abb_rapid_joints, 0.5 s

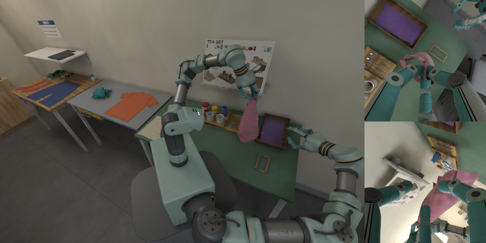R joints 80 22 -68 64 -65 71 1, 616 43 241, -3 95 -31, -99 -6 -9, 45, tips 0 -31 147, 27 15 147, -27 16 147. L joints 136 49 -99 102 -98 100 -49, 488 218 395, 40 -23 -89, 22 -91 34, 0, tips 0 7 148, 7 -4 148, -8 -4 149. Torso joints 272. Base. Camera -11 -360 892, 15 74 -66, 95 -30 -13
T_ROB_R: MoveAbsJ [80.2,22.4,-68.4,64.4,-64.7,70.7,0.8], vmax, fine, tool0;
T_ROB_R: g_MoveTo 45.5;
T_ROB_R: Set_thumb [0.0,-30.8,146.8];
T_ROB_R: Set_index [26.5,15.1,146.8];
T_ROB_R: Set_middle [-26.7,15.5,146.8];
T_ROB_L: MoveAbsJ [136.1,49.2,-99.3,102.2,-97.6,100.3,-48.6], vmax, fine, tool0;
T_ROB_L: g_MoveTo 0.5;
T_ROB_L: Set_thumb [0.0,7.0,147.9];
T_ROB_L: Set_index [7.2,-4.4,148.3];
T_ROB_L: Set_middle [-8.3,-4.2,148.7];
Set_torso [272.3];
Set_base [0.0,0.0,0.0];

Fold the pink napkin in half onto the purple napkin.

T_ROB_R: g_MoveTo 45.7;
T_ROB_R: Set_thumb [0.0,-31.2,147.1];
T_ROB_R: Set_index [26.9,15.2,146.9];
T_ROB_R: Set_middle [-27.1,15.9,146.8];
T_ROB_L: MoveAbsJ [135.5,48.1,-99.1,100.7,-98.5,101.9,-31.2], vmax, fine, tool0;
T_ROB_L: g_MoveTo 53.3;
T_ROB_L: Set_thumb [0.0,-27.2,121.3];
T_ROB_L: Set_index [-32.6,19.4,106.7];
T_ROB_L: Set_middle [33.8,19.1,105.9];
Set_base [0.1,0.0,0.0];
